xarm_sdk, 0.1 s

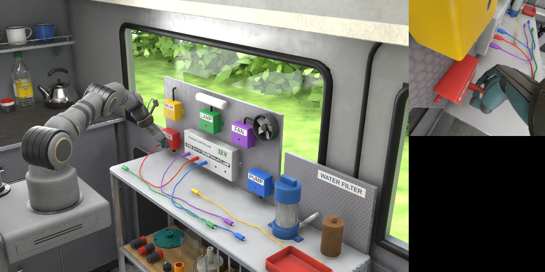R 595 286 52, 47 30 -83, -1 -94 -34, 1, tips 12 30 89, 15 49 92, 6 38 53. Base. Camera -294 -1134 747, 57 74 -37, 79 -61 -1
arm.set_servo_cartesian([594.8, 286.5, 51.9, -157.6, -26.0, -11.0])
arm.set_gripper_position(12)
arm.move_thumb(11.6, 29.9, 88.5)
arm.move_index(15.1, 49.3, 91.6)
arm.move_middle(5.5, 37.9, 52.5)
base.move(0.0, 0.0, 0.0)

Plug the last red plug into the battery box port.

arm.set_servo_cartesian([596.3, 286.3, 53.8, -157.6, -26.2, -10.7])
arm.set_gripper_position(0)
arm.move_thumb(17.8, 50.5, 76.0)
arm.move_index(20.4, 27.0, 75.1)
arm.move_middle(5.6, 38.0, 52.4)
base.move(0.1, 0.1, 0.0)
